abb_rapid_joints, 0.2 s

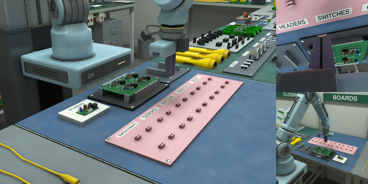R joints 16 33 5 115 -16 37 -15, 509 -93 72, 0 -1 -100, -1 -100 1, 1. Torso joints 491. Base. Camera 841 -764 319, -50 78 -38, 84 54 0
MoveAbsJ [15.5,32.9,5.2,114.8,-15.6,37.5,-15.0], vmax, fine, tool0;
g_MoveTo 1.3;
Set_torso [491.1];
Set_base [0.0,0.0,0.0];

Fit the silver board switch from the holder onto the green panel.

MoveAbsJ [17.0,28.2,5.3,124.4,-14.2,32.0,-14.4], vmax, fine, tool0;
g_MoveTo 0.0;
